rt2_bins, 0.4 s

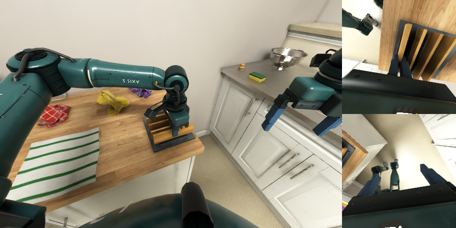R 361 -255 348, 0 -1 -100, 1 -100 1, 110. L 417 43 216, 0 0 -100, 86 50 0, 7. Base. Head 8 42. Camera 112 12 581, 73 10 -67, 14 -99 0

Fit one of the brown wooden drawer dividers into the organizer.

0 128 128 128 128 128 128 0 130 144 169 128 127 108 255 128 128 128 128 128
